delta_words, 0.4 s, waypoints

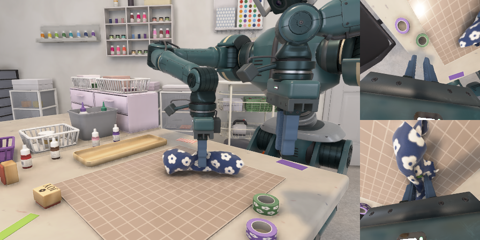R 56 235 598, 0 100 -1, 3 1 100, 20. L 192 140 426, -1 100 0, 4 0 100, 18. Base. Camera 271, 0 21 98, 100 1 0

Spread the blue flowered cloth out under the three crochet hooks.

R down 6 away 3 tipaway 1 close 10 L right 0 B500500500
